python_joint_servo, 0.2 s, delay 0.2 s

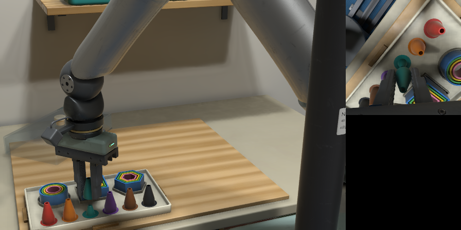R joints -72 30 -25 112 19 42 81, 334 371 69, 0 0 -100, 71 70 0, 23. Torso joints 515. Base. Camera -519 507 537, 88 -32 -35, -34 -94 0
arm.servo_j([-1.254, 0.528, -0.439, 1.952, 0.332, 0.729, 1.408])
arm.gripper.move(0.023)
torso.move(0.515)
base.move(0.000, 0.000, 0.000)

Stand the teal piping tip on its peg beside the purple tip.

arm.servo_j([-1.251, 0.542, -0.429, 1.959, 0.343, 0.707, 1.404])
arm.gripper.move(0.019)
